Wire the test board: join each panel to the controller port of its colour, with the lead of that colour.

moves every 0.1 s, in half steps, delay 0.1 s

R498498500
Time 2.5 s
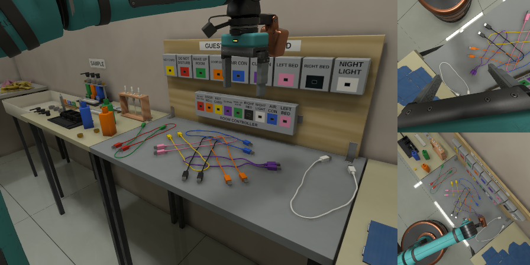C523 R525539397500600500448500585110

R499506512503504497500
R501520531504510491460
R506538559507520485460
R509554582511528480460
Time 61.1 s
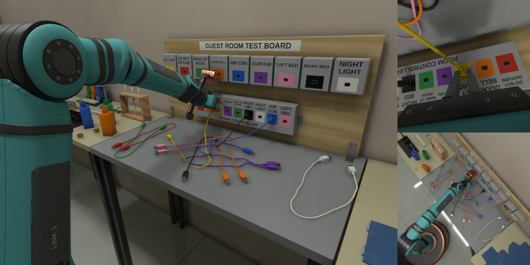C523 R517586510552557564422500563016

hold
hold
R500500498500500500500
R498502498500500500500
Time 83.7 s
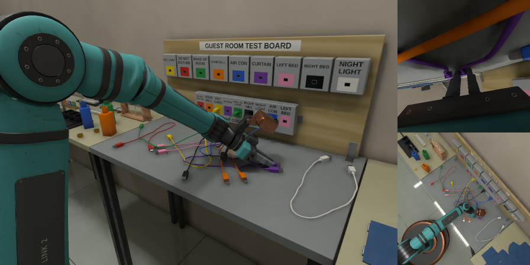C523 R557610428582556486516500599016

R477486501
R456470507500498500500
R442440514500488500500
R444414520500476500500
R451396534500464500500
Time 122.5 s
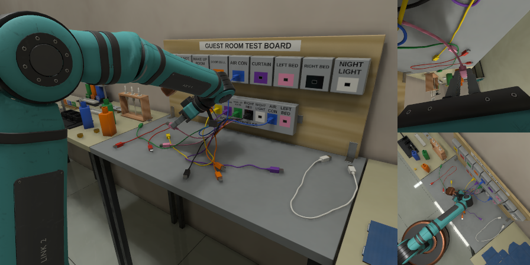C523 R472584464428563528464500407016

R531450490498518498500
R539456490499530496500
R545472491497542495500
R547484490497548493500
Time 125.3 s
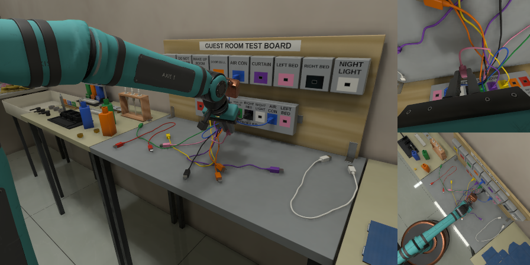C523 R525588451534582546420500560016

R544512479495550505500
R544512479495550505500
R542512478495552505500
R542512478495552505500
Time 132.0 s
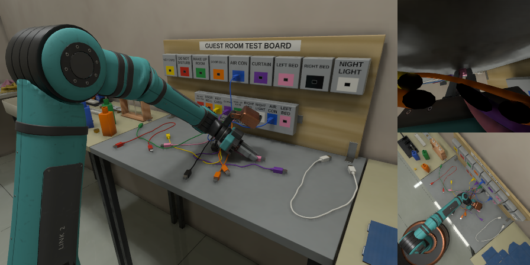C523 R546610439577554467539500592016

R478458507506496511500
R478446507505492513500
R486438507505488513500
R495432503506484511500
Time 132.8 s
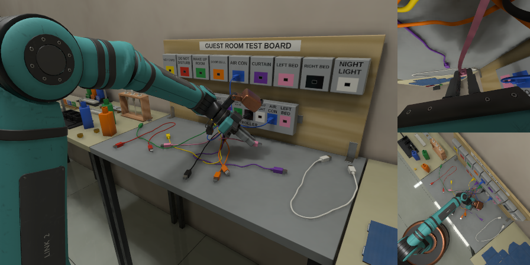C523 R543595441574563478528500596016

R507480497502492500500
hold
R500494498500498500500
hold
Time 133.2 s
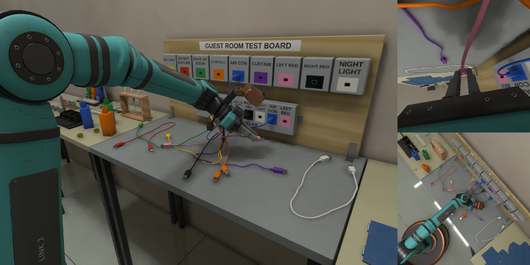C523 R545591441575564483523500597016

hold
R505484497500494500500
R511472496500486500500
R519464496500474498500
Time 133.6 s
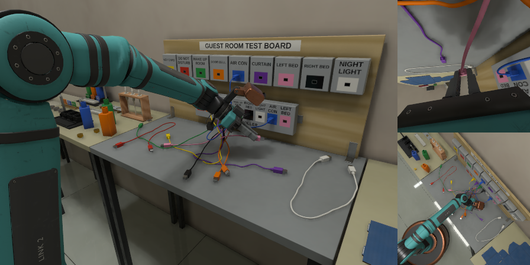C523 R545590441575564483521500598016

R527468498501464496500
R535476498501456494500
R540486496501452494500
R541492499501450494500
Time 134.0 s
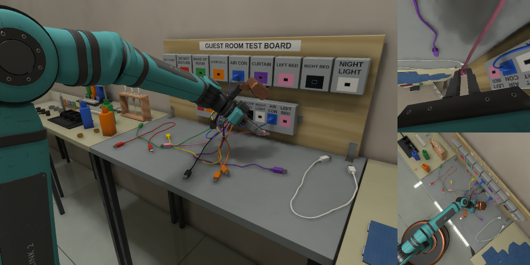C523 R550586441578563498502500600016

R541496501501448494500
R540498505501448494500
R539498511503450495500
R537498516503450495500
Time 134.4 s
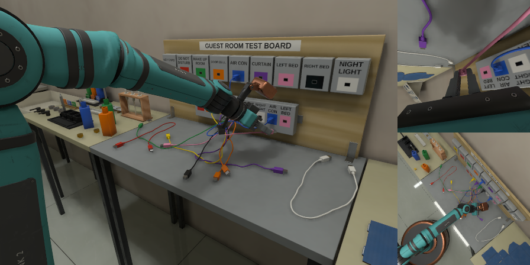C523 R557586442577560521474501596016

R535498520503450495500
R530498523503456495500
R524496522503462497500
R520496519503466497500
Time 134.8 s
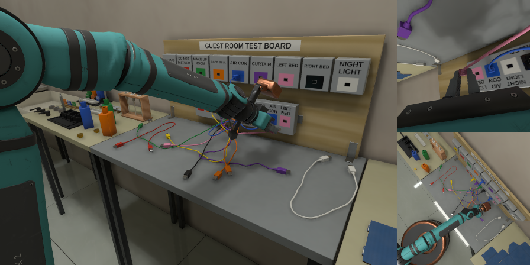C523 R562586446569558543447500585016

R518496518503470497500
R515496514503474497500
R513496515502478498500
R512496513502480498500
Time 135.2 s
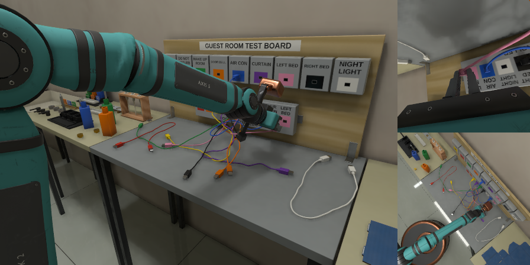C523 R565586448563557553436500577016

R510496512502480498500
R511496517503480497500
R515496524503478497500
R521496527503478497500
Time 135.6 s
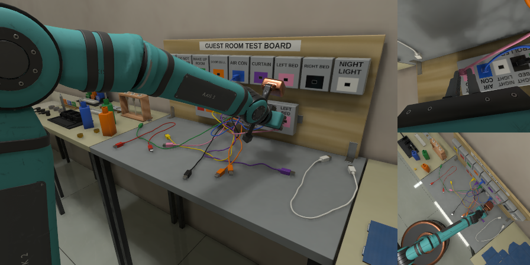C523 R567586451558556560428500569016

R521496527502482498500
R519496525
R513494517
hold
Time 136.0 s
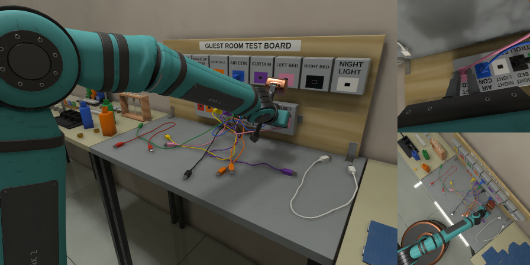C523 R570586456552555565422500562016

R502496502
R500496500
hold
hold
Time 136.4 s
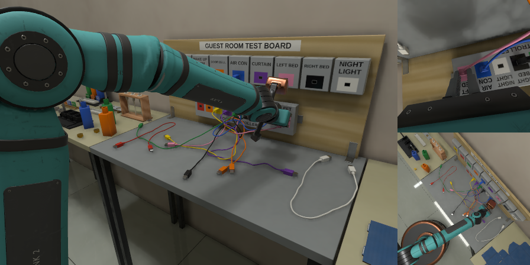C523 R571586456552554566422500562016

hold
R505496505
R512496513
R516498520
R516496520
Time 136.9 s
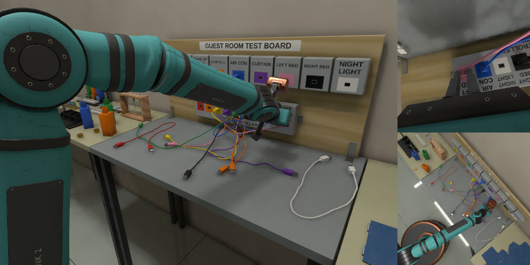C523 R572586458552555566422500562016

R513496515
R508496510
hold
R503496505
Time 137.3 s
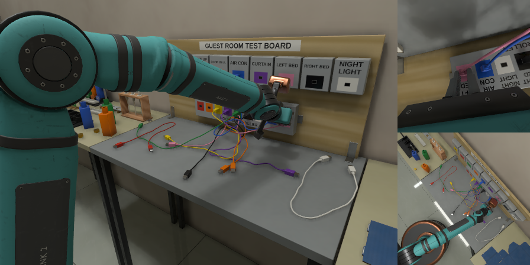C523 R574586460552555565422500562016

hold
hold
R505496505
R508496510
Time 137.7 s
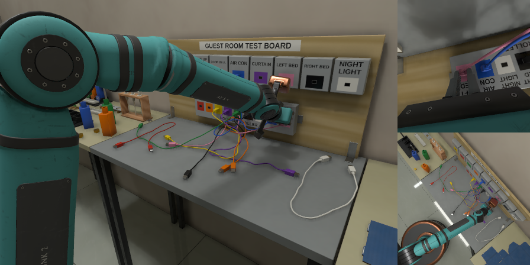C523 R574586460552555565422500562016

R511496515
R513496517
R513496517
R511496515
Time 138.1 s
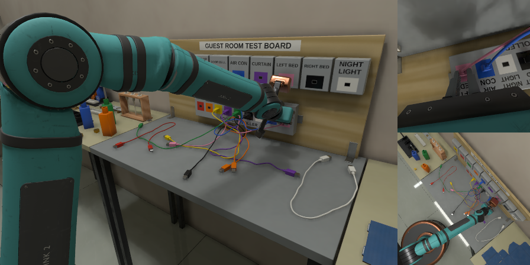C523 R575586461552555565422500562016

hold
hold
R510496512503500497500
hold
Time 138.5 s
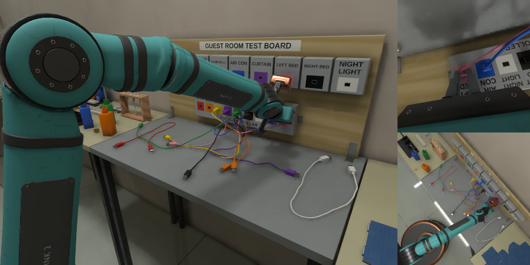C523 R575586462552556565422500562016

hold
hold
R503496503
R498496498500500498500
R497496495
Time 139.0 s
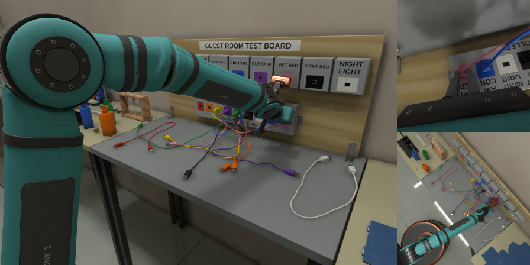C523 R575586462552555565422500562016

hold
hold
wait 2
R497496497500500500511
hold
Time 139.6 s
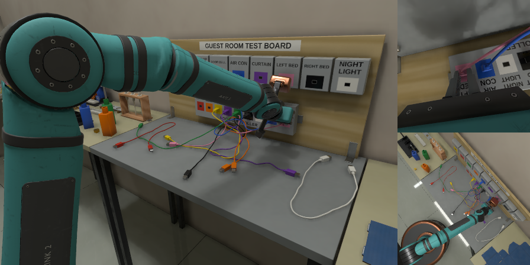C523 R575586462552555565422500562016

hold
hold
hold
R500498498
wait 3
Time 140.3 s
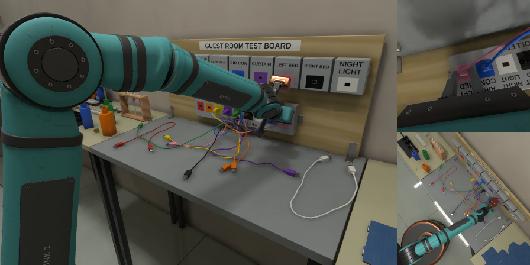C523 R575586462552555565422500562027

R487482485
R476472470500502500500
R466470458500510502500
R465480453497518503500
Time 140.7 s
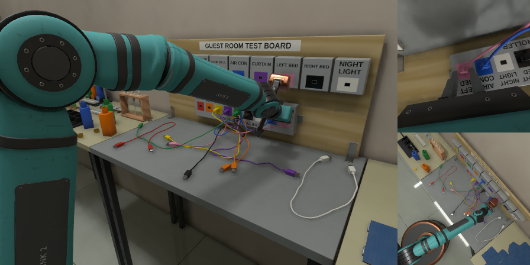C523 R573584459553555565422500563027

R469490456497524503500
R475496464495526503500
R482496469497528503500
R485498474497526503500
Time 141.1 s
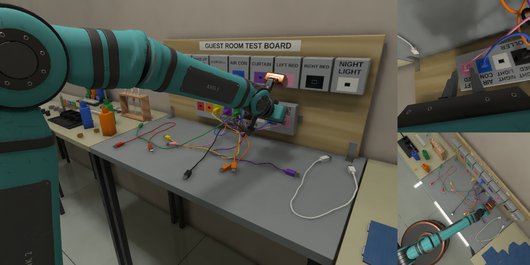C523 R568582452560558556432500573027

R487498477497526503500
R484498472497530503500
R481496467495536505500
R478496462495542505500
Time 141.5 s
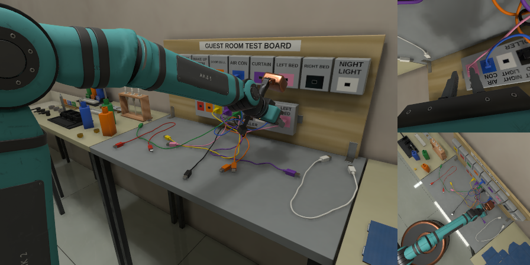C523 R566583449566560546443500582027

R474498459496548507500
R473500457496550507500
R469500456496552507497
R469500456496552507500
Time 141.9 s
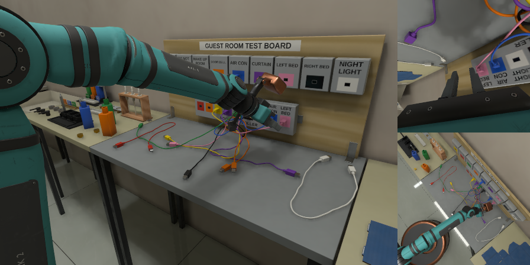C523 R562583442572564527465500594027

R467498456498552508500
R464498457498552510500
R462496459500552510500
R462492459500552510500
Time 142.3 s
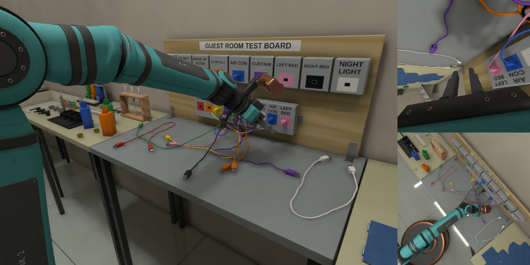C523 R556583435574568502497500600024

R460490460500550510500
R459486462500550510500
R459484464502550511500
R458484466502552511500
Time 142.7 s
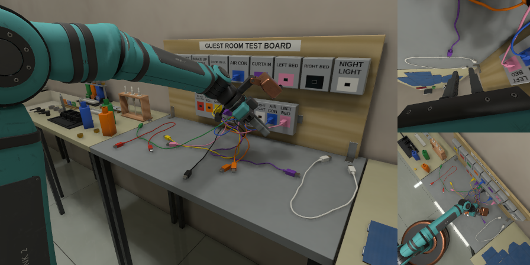C523 R550581429568571483525500597024

R458482468504552511500
R457482470504552511500
R457480472504552509500
R457476474504552509500
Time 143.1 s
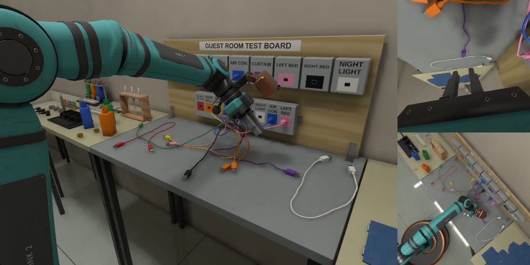C523 R543579424557575466552499586024

R454476476506550510500
R456474478506550510500
R455474480507550508500
R456472484507552508500
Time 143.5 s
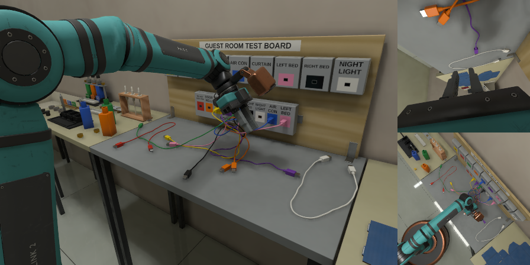C523 R536575421542579455574499568024

R454472486508552508500
R453474490508552508500
R451476491509550506500
R452486496509550506500
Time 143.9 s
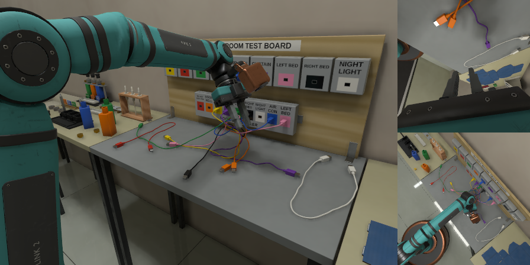C523 R529571419527582449588499547024

R453498498509550504500
R460514504509550504500
R469530510510550502500
R482552517508544502500
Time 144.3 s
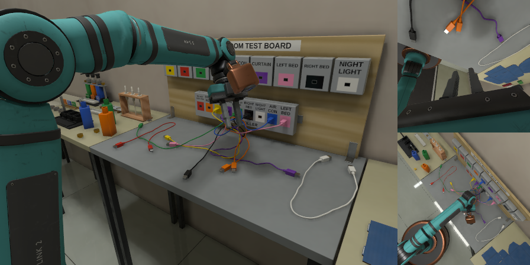C523 R522571419511585448598499520024

R494578525506532501500
R505598532503520503500
R513606536
R516594530
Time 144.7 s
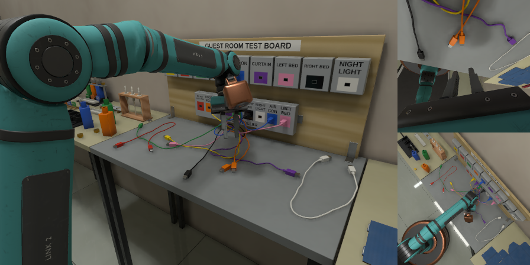C523 R522584424501586450600500502024

R514570521
R510542512
R505520505
hold
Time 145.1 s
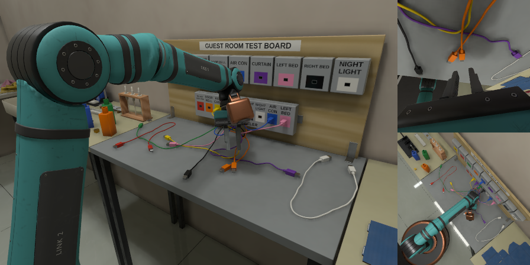C523 R524596428501586450600500501024

hold
R500500498
hold
hold
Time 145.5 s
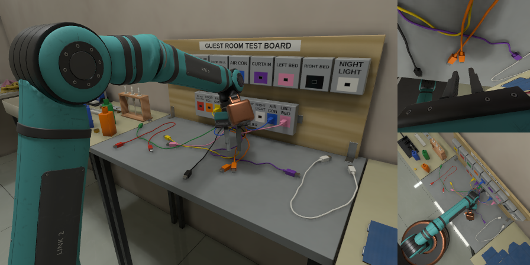C523 R524597428501587450600500502024

hold
R498498498502502498497
R498506491506506499500
R497516485515512499500
R496528479523520499500
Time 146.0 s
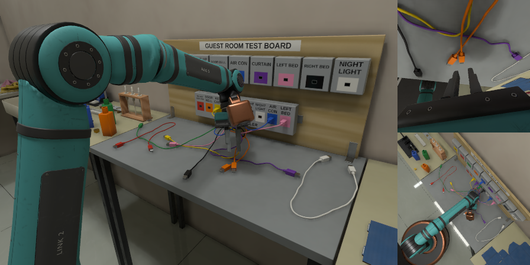C523 R524597428500587451600500501021

R497538475531526499500
R498542473533528497500
R497542475532526495500
R498540481524520495500
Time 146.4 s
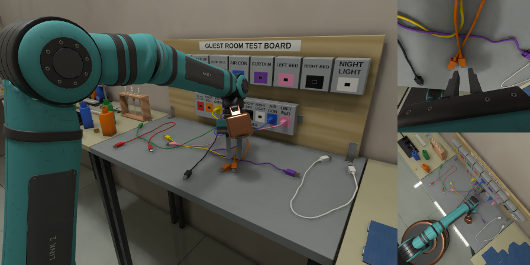C523 R524603424496593464599500488021

R499536487
R499530494506506499500
R501522496
R500512498
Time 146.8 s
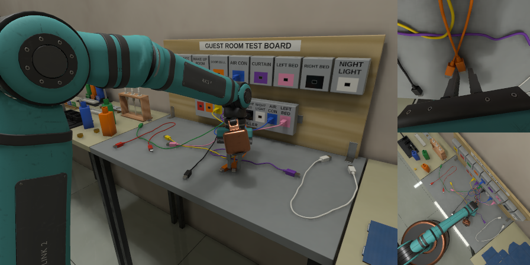C523 R523610422495596474598500479021

R498506498
hold
hold
R498498498500500500479
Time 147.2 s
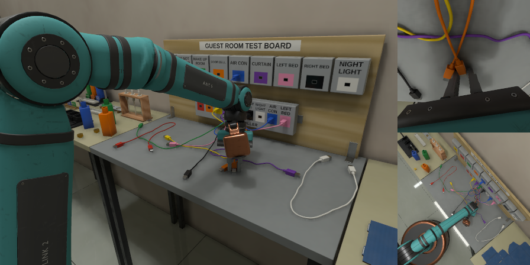C523 R523611422495597474598500479021

hold
hold
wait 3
R507496495500490500500
R514494493500480500500
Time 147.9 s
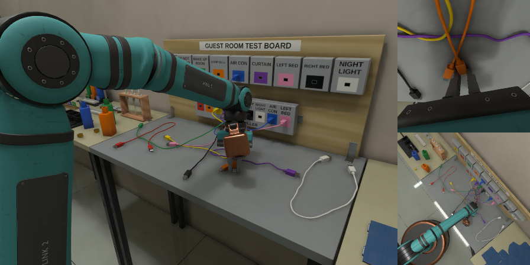C523 R523612422495597474598500479016

R523490491500468500500
R529490488500458500500
R533490489500454500500
R536492487500452498500
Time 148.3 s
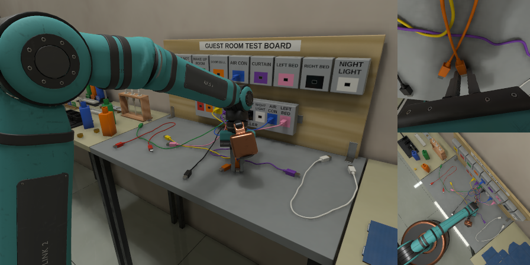C523 R526611421498596474600500494016

R536496487500450498500
R534500487500450498500
R531504488500454500500
R529506490500458500500
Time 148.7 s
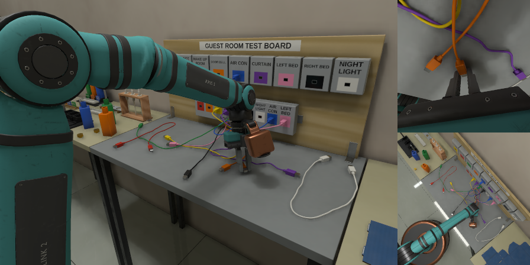C523 R533610419506597475597500525016

R522504493500468500500
R514502493500480498500
R507498495500490498500
hold
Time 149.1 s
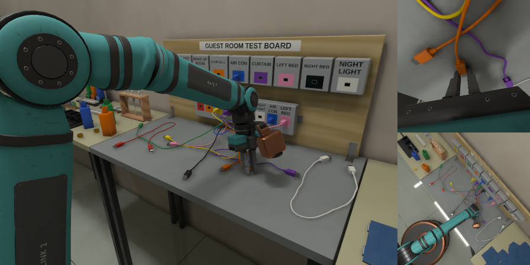C523 R537612418511597476591500541016

R500498498500498500500
hold
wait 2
R498498498500500500516
hold
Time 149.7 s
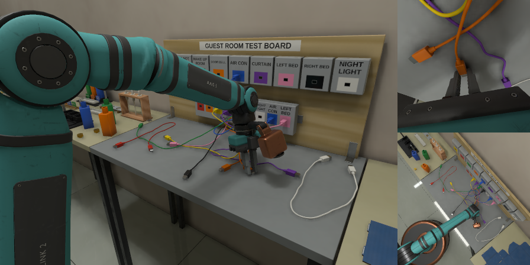C523 R537612418511596476591500542016

hold
hold
R500490498497500497500
R501480496487500493500
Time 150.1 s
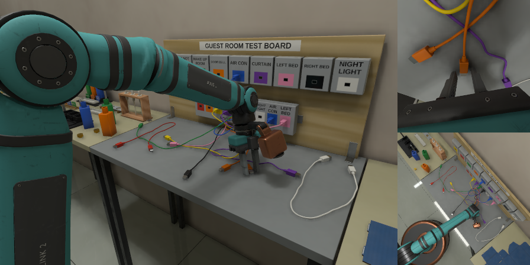C523 R537612418511596476591500542032

R500474498478498489500
R498474500467496484500
R495478503461494481500
R494482509457492480500
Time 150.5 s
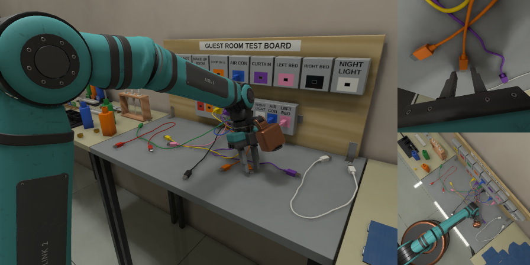C523 R537609418516593467590500543032

R494486511458492478500
R493486513458492478500
R493488513458492476500
R493488513462492479500
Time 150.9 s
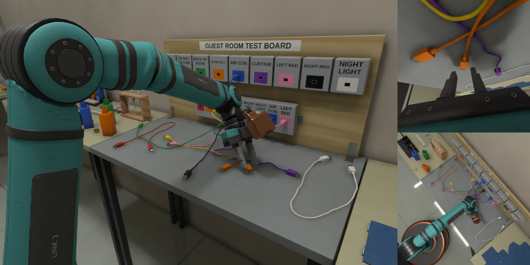C523 R536606420528580447588500547032

R496488509467492481500
R496492507476494487500
R498492502486496491500
hold
